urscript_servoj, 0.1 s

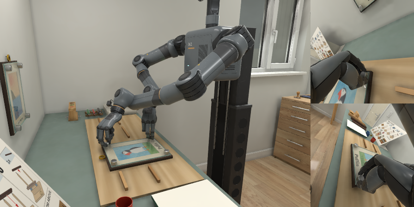R joints 54 51 -100 120 11 -35 59, 389 24 42, 1 3 -100, 52 85 3, 14, tips 16 30 123, 25 61 125, 6 59 124, -13 41 60. L joints 54 20 -80 77 21 -87 113, 606 22 43, 3 3 -100, -81 -59 -4, 14, tips 16 -31 123, 25 -61 125, 6 -61 124, -13 -41 61. Torso joints 729. Base. Camera 735 886 425, -38 -89 -23, -92 39 0
servoj([0.9406, 0.8826, -1.7528, 2.0877, 0.1869, -0.6195, 1.0361]) # right
rq_move(219) # right
set_thumb([0.016, 0.030, 0.123]) # right
set_index([0.025, 0.061, 0.125]) # right
set_middle([0.006, 0.059, 0.124]) # right
set_ring([-0.013, 0.041, 0.060]) # right
servoj([0.9365, 0.3451, -1.3895, 1.3363, 0.3722, -1.5136, 1.9762]) # left
rq_move(218) # left
set_thumb([0.016, -0.031, 0.123]) # left
set_index([0.025, -0.061, 0.125]) # left
set_middle([0.006, -0.061, 0.124]) # left
set_ring([-0.013, -0.041, 0.061]) # left
set_torso([0.729])
set_base([0.000, 0.000, 0.0000])

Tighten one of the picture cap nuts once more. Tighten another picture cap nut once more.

servoj([0.9389, 0.8835, -1.7507, 2.0902, 0.1855, -0.6244, 1.0392]) # right
rq_move(255) # right
set_thumb([0.019, 0.053, 0.115]) # right
set_index([0.024, 0.047, 0.120]) # right
set_middle([0.006, 0.048, 0.119]) # right
set_ring([-0.013, 0.041, 0.059]) # right
servoj([0.9376, 0.3465, -1.3880, 1.3385, 0.3760, -1.5142, 1.9695]) # left
rq_move(255) # left
set_thumb([0.019, -0.055, 0.114]) # left
set_index([0.024, -0.046, 0.119]) # left
set_middle([0.006, -0.050, 0.119]) # left
set_ring([-0.013, -0.041, 0.059]) # left
